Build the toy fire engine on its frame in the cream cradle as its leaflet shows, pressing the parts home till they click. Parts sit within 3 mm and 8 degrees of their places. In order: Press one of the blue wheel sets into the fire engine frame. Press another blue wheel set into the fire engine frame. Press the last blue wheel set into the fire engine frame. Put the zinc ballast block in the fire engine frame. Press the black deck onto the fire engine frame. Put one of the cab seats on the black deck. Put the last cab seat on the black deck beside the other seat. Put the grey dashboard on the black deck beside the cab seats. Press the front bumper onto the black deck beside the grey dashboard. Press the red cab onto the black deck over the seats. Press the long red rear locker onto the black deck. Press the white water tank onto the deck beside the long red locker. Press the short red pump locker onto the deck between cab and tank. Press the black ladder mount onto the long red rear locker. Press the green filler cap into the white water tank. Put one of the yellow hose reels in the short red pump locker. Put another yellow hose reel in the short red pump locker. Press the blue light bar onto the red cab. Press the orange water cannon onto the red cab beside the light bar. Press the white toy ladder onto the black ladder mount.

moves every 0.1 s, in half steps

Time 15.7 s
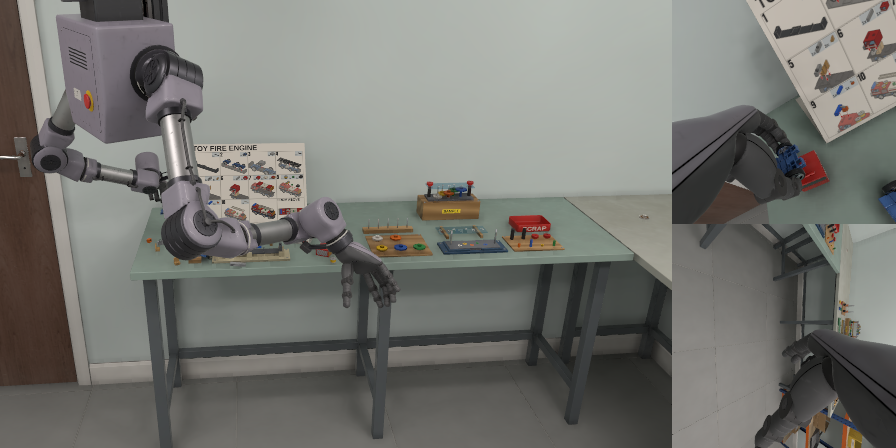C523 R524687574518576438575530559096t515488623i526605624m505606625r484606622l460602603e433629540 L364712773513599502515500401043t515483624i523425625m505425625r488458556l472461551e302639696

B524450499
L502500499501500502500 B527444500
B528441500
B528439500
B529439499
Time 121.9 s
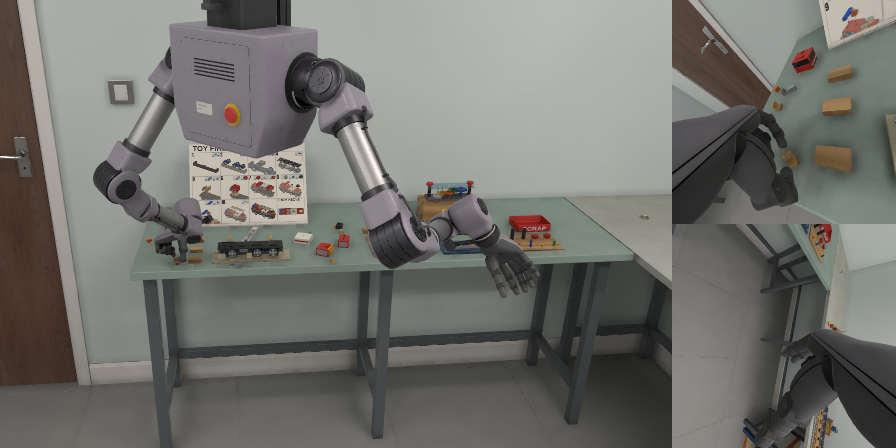C523 R609687591533576444558530576096t515488623i526605624m505606625r484606622l460602603e533629535 L381732713500600500574500433015t515474608i523432609m505457574r489460566l473462559e368638635

L502532501500502500500
L500522500
L499512498
hold
hold
L499500498t500498500i500501500
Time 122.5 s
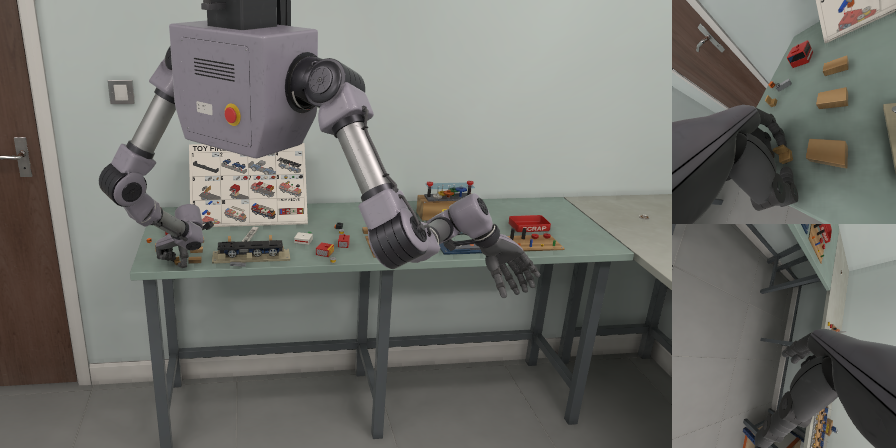C523 R609687591533576445558530576096t515488623i526605624m505606625r484606622l460602603e533629535 L381735713500600500574500432015t515474608i523432609m505457574r489460566l473462559e371640636

L499498498t500495500i500504500
hold
L500498500i500504500
Li500504500
Li500504500
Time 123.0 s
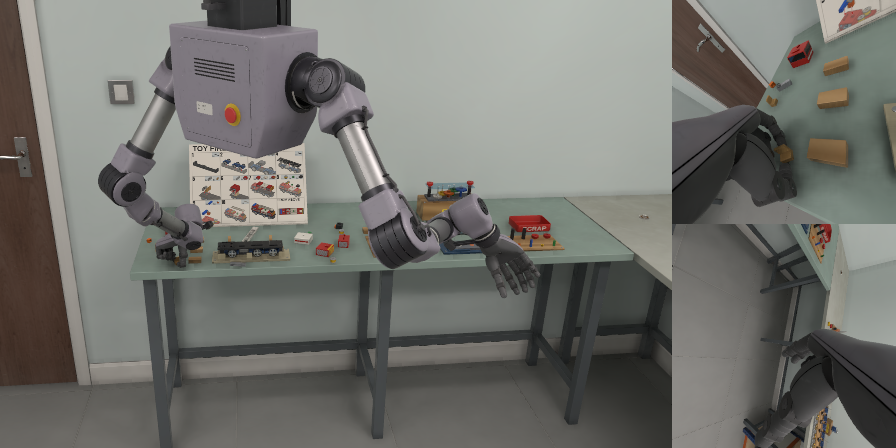C523 R609687591533576445558530576096t515488623i526605624m505606625r484606622l460602603e533629535 L381735713500600500574500432007t515469608i522437609m505457574r489460566l473462559e371640635

Lt500499500i500504500
L500498500t500497500i500504500
L500488500t500497500i500504500
L500476500t500496500i500505500
L502454501500502500500t500500499i500501499
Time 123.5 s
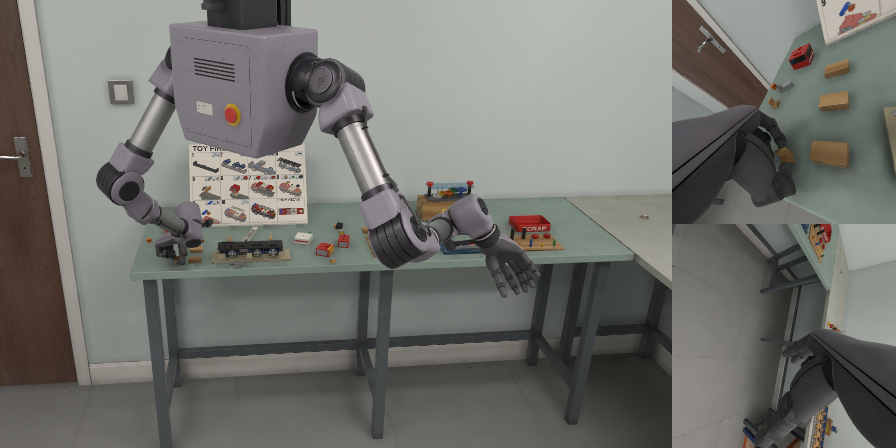C523 R609687591533576444558530576096t515488623i526605624m505606625r484606622l460602603e533629535 L381733713500600500574500432003t515468608i522442610m505457574r489460566l473462559e369639635

L507434502500508500500t501497498i500503498m500500498r500499498l500500498
L521426507500530500500t501494497i499505496m500500497r500500497
L539434512500554500500m500500497l500500497
L550458515500570500500t501493498i499506497m500500497r500500497
L557484517500578500500m500500497r500500497l500500498
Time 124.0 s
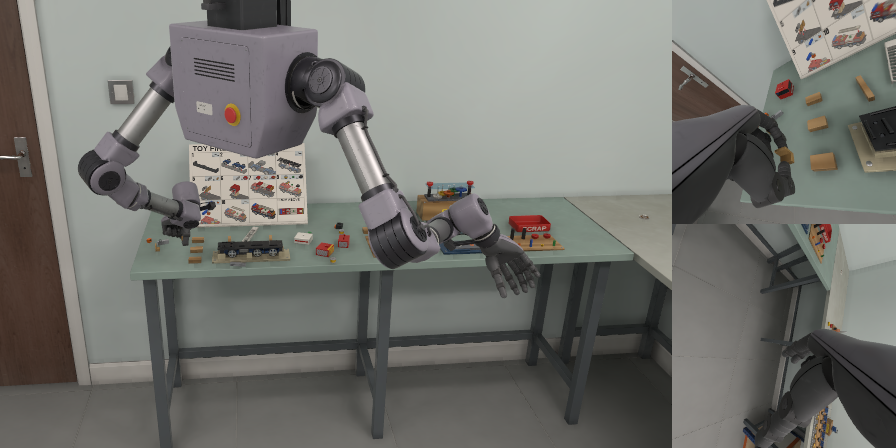C523 R609687591533576444558530576096t515488623i526605624m505606625r484606622l460602603e533629535 L388716715500600500546500411002t515467608i522443609m505457571r489460563l473462556e360631632

L557498517499580498500m500500497l500500498
L557500517499580498500m500500497r500500497l500500498
L557502517499580498500
L557502517499578498500m500500497r500499497l500499498
L557500517499578498500
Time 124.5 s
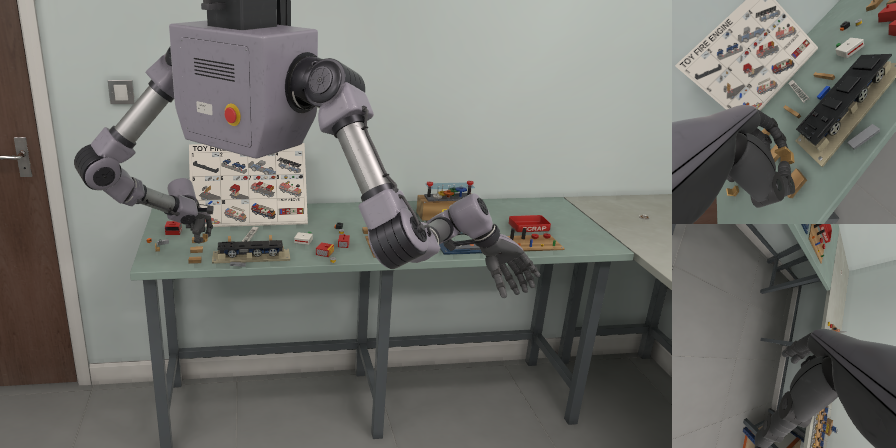C523 R609687591533576444558530576096t515488623i526605624m505606625r484606622l460602603e533629535 L402716719500600500483500401002t515466608i522443609m505457567r489460559l473462554e356629637

L557500519499580498500m500500497r500499498l500499498
L555502518499576498500
L555502518499576498500
L555504518498574499500m500499499r500499499l500499499
L548508515498566501500
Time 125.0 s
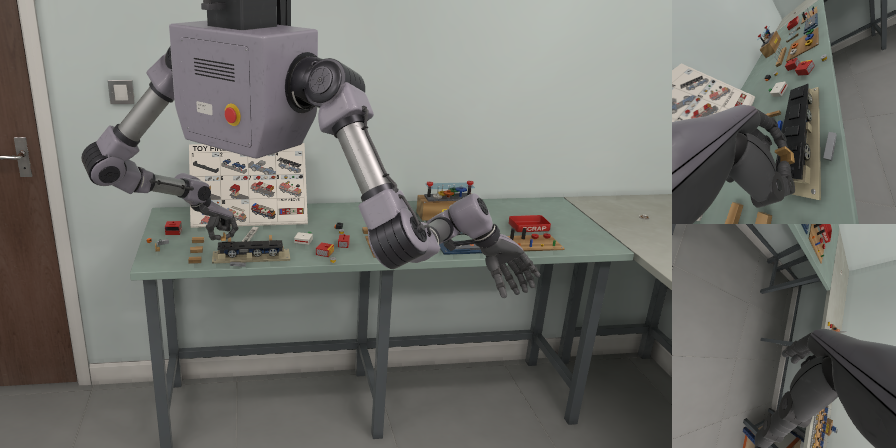C523 R609687591533576444558530576096t515488623i526605624m505606625r484606622l460602603e533629535 L418717724500600500418500442002t515466608i522443609m505456563r488459556l473461552e356632652

L532514510498546499500
L516518504498522499500
L507516502498510499500
L504512501500506500500
L502508501500504500500
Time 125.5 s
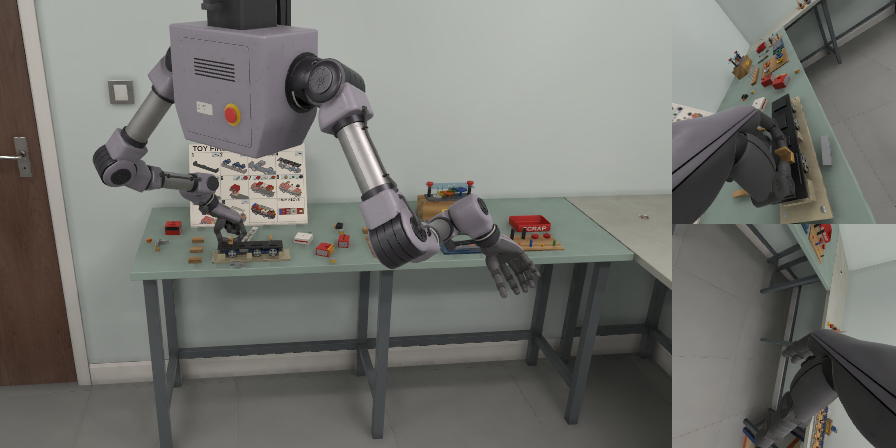C523 R609687591533576445558530576096t515488623i526605624m505606625r484606622l460602603e533629535 L423720725500600500407500463002t515466608i522443609m505456563r488458556l472460551e360635658

L500506500
hold
L500502500
hold
hold
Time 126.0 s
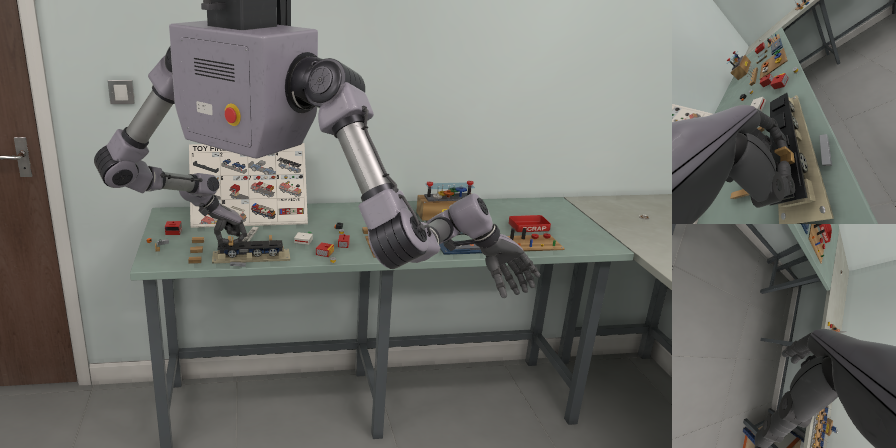C523 R609687591533576444558530576096t515488623i526605624m505606625r484606622l460602603e533629535 L423721725500600500407500464002t515466608i522443609m505456563r488458556l472460551e361636658

hold
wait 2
L501500504499498498500
L502502506
L502508506499498498500
L501514502
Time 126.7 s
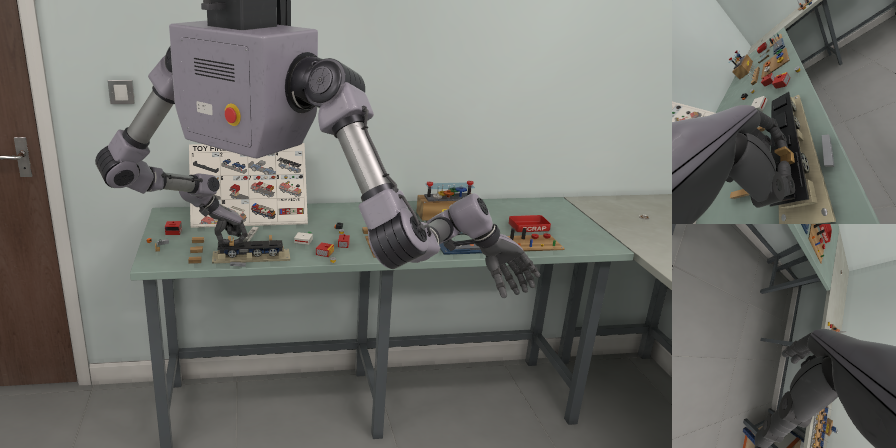C523 R609687591533576445558530576096t515488623i526605624m505606625r484606622l460602603e533629535 L423722726501600499407501463002t515466608i522443609m505456563r488458556l472460551e361636659

hold
L500504500
hold
hold
hold
Lt501497499i500504498
